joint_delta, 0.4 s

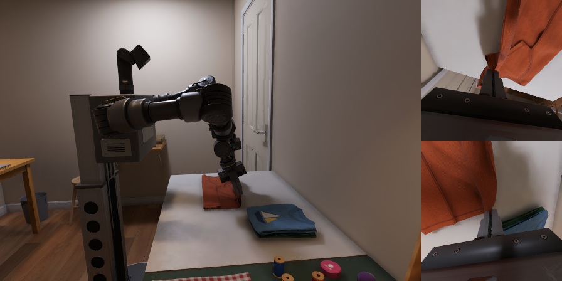R joints 100 21 -119 112 -62 -20 -94, 537 -156 70, 34 2 -94, 94 4 34, 4. L joints 111 -3 -126 93 -72 13 -87, 540 114 134, 13 31 -94, -99 -2 -14, 3. Torso joints 717. Base. Camera 387 -1091 468, 3 98 -18, 100 -4 -2

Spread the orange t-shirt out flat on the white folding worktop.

R499501498515499478513502 L501505507526498480538499 B500500500
